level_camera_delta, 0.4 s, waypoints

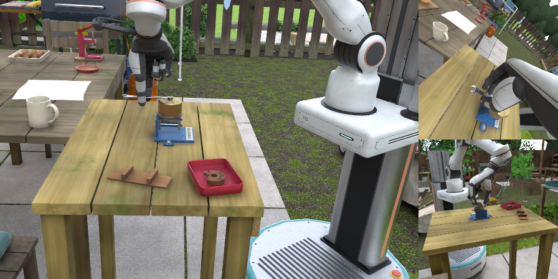R -160 364 1101, -1 100 0, -4 0 100, 19, tips 22 44 177, 34 85 178, 9 84 178, -14 61 80, -32 60 72. Base. Camera 477, 2 40 91, 100 -6 0

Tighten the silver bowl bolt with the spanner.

R502499518500514499486t502521493i500499500m500499500r500500500l500500500 B500500500
